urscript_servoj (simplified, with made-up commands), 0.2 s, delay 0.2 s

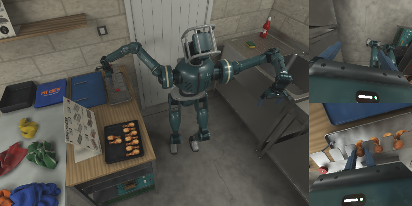R joints 49 146 -120 70 -31 62 -25, -207 -683 976, 1 0 -100, -97 -23 -1, 25. L joints -1 111 16 110 115 -95 24, 352 411 1098, 0 0 -100, 0 -100 0, 110. Torso joints 378. Base. Camera 1070 -349 1998, -68 2 -73, 9 99 -6
right: servoj([0.8498, 2.5458, -2.0938, 1.2174, -0.5458, 1.0908, -0.4393])
right: rq_move(196)
left: servoj([-0.0256, 1.9419, 0.2778, 1.9137, 2.0053, -1.6663, 0.4219])
left: rq_move(0)
set_torso([0.378])
set_base([0.000, 0.000, 0.0000])

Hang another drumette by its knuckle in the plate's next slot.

right: servoj([0.8528, 2.5420, -2.0956, 1.2123, -0.5459, 1.0906, -0.4398])
right: rq_move(203)
set_base([0.000, 0.000, 0.0003])
